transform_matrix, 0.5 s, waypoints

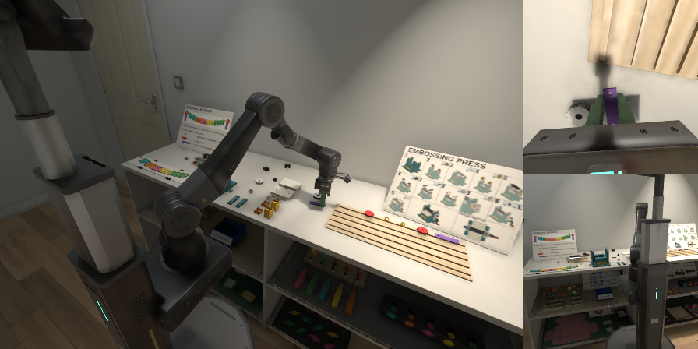R 597 -314 13, 0 0 -100, -96 -26 0, 21. Base. Camera -309 -535 654, 75 45 -49, 52 -85 1
matrix: 0.263 -0.965 -0.003 0.597 -0.965 -0.263 -0.001 -0.314 0.000 0.003 -1.000 0.013; gripper: 0.021
base: 0.000 0.000 0.000

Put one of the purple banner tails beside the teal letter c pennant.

matrix: 0.263 -0.965 -0.001 0.597 -0.965 -0.263 -0.002 -0.314 0.001 0.002 -1.000 0.094; gripper: 0.000
